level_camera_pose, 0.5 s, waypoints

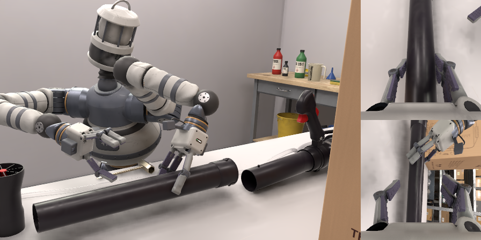R -154 315 845, 86 24 -46, 17 -97 -20, 95. L -14 361 812, -37 80 -47, -53 23 82, 60. Camera 421, 1 24 97, 100 -3 0
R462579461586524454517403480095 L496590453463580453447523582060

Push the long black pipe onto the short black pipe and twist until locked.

R461579461 L496585461456577454451523584051
